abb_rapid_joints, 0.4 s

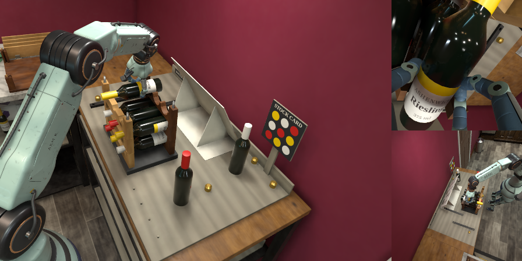R joints -40 37 68 17 56 -58, 467 490 253, 2 40 -91, -1 91 40, 37, tips 0 -59 146, 7 8 144, -3 8 146. Torso joints 311. Base. Camera 127 -448 868, 44 62 -65, 86 -49 11
MoveAbsJ [-40.4,36.7,68.3,17.1,55.9,-58.2], vmax, fine, tool0;
g_MoveTo 36.6;
Set_thumb [0.0,-59.2,146.0];
Set_index [6.7,8.4,143.5];
Set_middle [-3.1,8.4,145.6];
Set_torso [311.1];
Set_base [0.0,0.0,0.0];

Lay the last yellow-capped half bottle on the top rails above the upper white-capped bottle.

MoveAbsJ [-40.3,36.9,69.2,17.2,54.7,-58.4], vmax, fine, tool0;
g_MoveTo 34.0;
Set_thumb [0.0,-15.5,136.4];
Set_index [-22.3,-12.8,114.5];
Set_middle [28.5,-16.9,109.7];
